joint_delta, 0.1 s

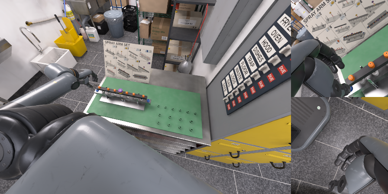R joints -37 12 -8 78 11 -55 -5, 14 -337 701, -78 0 -62, 62 1 -78, 32, tips 17 23 124, 26 71 125, 6 71 124, -15 71 121. L joints -58 53 31 128 49 -41 23, 319 548 1097, 5 0 -100, -95 -30 -5, 34, tips 17 -21 124, 26 -71 125, 6 -73 125, -13 -40 66. Torso joints 877. Base. Head 31 57. Camera 111 35 1618, 46 27 -84, 51 -86 0

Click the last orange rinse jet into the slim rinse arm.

R500500500501501499500499t500500500i500500499m500499500r500500500 L477410551568526442434516t500508500i500491501m500492500r500500501 B500500500
